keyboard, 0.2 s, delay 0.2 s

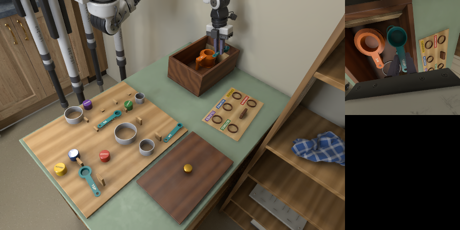R 263 622 947, 19 97 -15, 73 -24 -64, 17. Base. Camera 770, 5 76 65, 100 -7 0

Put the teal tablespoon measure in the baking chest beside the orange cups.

> f28 x3
